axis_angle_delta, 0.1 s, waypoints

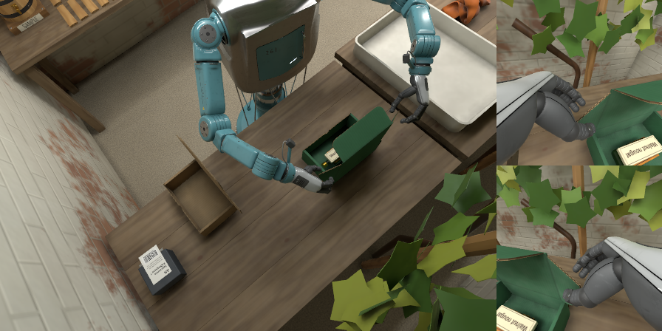R 619 -115 984, -11 71 -70, 99 17 1, 34, tips 16 21 124, 21 70 125, 4 70 125. L 560 220 988, 6 -70 -71, -98 -17 9, 34, tips 16 -22 124, 21 -72 125, 4 -71 125. Base. Camera 837 -388 1927, -37 7 -93, 46 88 -11

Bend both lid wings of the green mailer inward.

right position: -0.1 0.1 0.0; rotation: 0.00 0.64 -0.77 7.7; gripper: 2.4; thumb: 0.0 0.3 0.0; index: 0.0 -0.7 0.0; middle: 0.0 -0.7 0.0
left position: 0.1 -0.2 -0.1; rotation: -0.25 0.30 0.92 6.9; gripper: 2.4; thumb: -0.1 -0.5 0.0; index: 0.0 0.5 0.0; middle: 0.0 0.7 0.0
base: 0.0 -0.1 0.0
